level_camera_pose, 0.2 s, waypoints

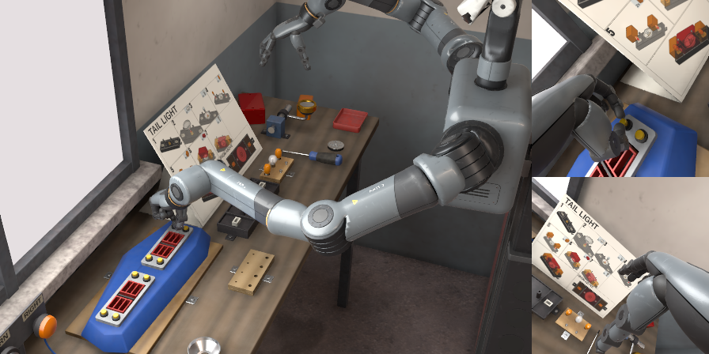R 56 821 1749, 0 100 0, -96 0 28, 96, tips 17 -13 122, 29 106 123, 6 107 125, -18 107 121. L -227 1109 1426, -2 100 6, 65 6 -76, 0, tips 16 -33 107, 25 -55 109, 6 -45 64, -14 -43 56. Base. Camera 1181, 0 56 83, 100 -1 0
R514705687500600500404500528096t500500500i500500500m500500500r500500500 L443777607498600506565506424000t500500500i500500500m500500500r500500500 B500500500

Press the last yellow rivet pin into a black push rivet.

L443779606497600505565506424000t502490496i499509495r500501500
